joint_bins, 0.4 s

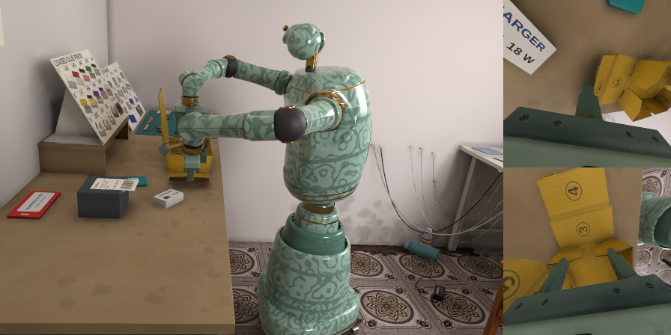R joints 115 24 -105 90 -107 96 -59, 537 -94 83, 0 1 -100, -100 -6 0, 73. L joints 111 62 -109 100 -88 74 -166, 513 267 44, 3 -42 -91, 6 -90 42, 0. Torso joints 238. Base. Camera 471 1508 528, -11 -94 -33, -99 9 9

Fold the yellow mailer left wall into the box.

128 128 128 128 128 128 128 174 127 124 137 131 138 125 134 0 128 128 128 128
